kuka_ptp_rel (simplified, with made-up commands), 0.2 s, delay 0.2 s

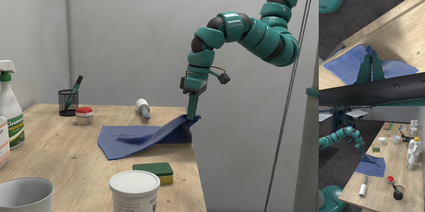R joints 18 8 -32 25 -71 -38 34, 603 -192 112, 7 -9 -99, 89 45 2, 5. Torso joints 872. Camera 1383 473 395, -67 -70 -24, -72 69 2

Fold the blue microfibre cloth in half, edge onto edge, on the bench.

PTP_REL {A1 -0.80, A2 -1.11, A3 -0.84, A4 2.18, A5 -4.17, A6 1.17, A7 -8.13}
GRIP(4.5)
SET_torso({t1 -1.6})
